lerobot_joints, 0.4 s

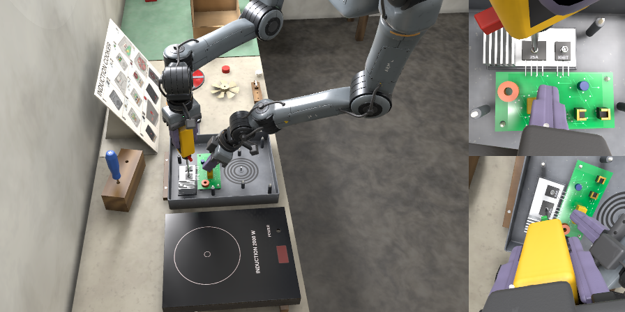R joints 14 -6 -17 75 -57 -92 152, 441 -33 972, 0 0 -100, -97 -25 0, 46. L joints -9 -9 -30 70 16 -34 -11, 378 -30 835, 46 -20 -86, -41 -91 0, 0. Torso joints 680. Base. Camera 595 902 1900, -21 -65 -73, -95 31 0
{"right_j1.pos": 14.4, "right_j2.pos": -6.4, "right_j3.pos": -17.2, "right_j4.pos": 75.2, "right_j5.pos": -57.5, "right_j6.pos": -91.8, "right_j7.pos": 151.5, "right_grip.pos": 49, "left_j1.pos": -9.2, "left_j2.pos": -9.1, "left_j3.pos": -29.7, "left_j4.pos": 69.6, "left_j5.pos": 15.7, "left_j6.pos": -34.1, "left_j7.pos": -11.3, "left_grip.pos": 0, "t1.pos": 679.6, "forward.pos": 0.0, "left.pos": 0.0, "turn_left.pos": 0.0}

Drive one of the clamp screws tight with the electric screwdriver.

{"right_j1.pos": 14.4, "right_j2.pos": -5.6, "right_j3.pos": -18.2, "right_j4.pos": 75.2, "right_j5.pos": -57.1, "right_j6.pos": -90.6, "right_j7.pos": 151.9, "right_grip.pos": 38, "left_j1.pos": -8.9, "left_j2.pos": -9.2, "left_j3.pos": -29.4, "left_j4.pos": 68.6, "left_j5.pos": 15.4, "left_j6.pos": -33.7, "left_j7.pos": -11.1, "left_grip.pos": 0, "t1.pos": 679.0, "forward.pos": -0.1, "left.pos": 0.0, "turn_left.pos": 0.0}
